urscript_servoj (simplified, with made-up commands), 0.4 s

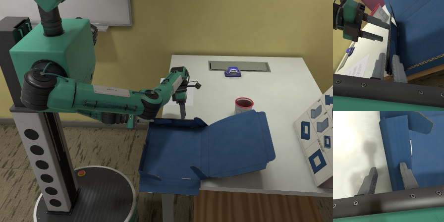R joints 67 -18 -92 56 56 -102 76, 548 167 60, 14 -38 -91, -2 -92 38, 46. L joints -33 0 -32 122 -86 -44 18, 390 122 68, 94 26 -22, -2 -61 -79, 15. Torso joints 628. Base. Camera 590 -1124 1030, -8 80 -59, 100 8 -2
right: servoj([1.1658, -0.3224, -1.6135, 0.9725, 0.9703, -1.7783, 1.3181])
right: rq_move(148)
left: servoj([-0.5822, -0.0011, -0.5568, 2.1322, -1.4948, -0.7740, 0.3129])
left: rq_move(221)
set_torso([0.628])
set_base([0.000, 0.000, 0.0000])

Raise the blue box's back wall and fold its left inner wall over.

right: servoj([1.1633, -0.3176, -1.6129, 0.9782, 0.9699, -1.7735, 1.3208])
left: servoj([-0.5559, -0.0064, -0.5379, 2.1171, -1.4628, -0.7645, 0.2971])
left: rq_move(255)
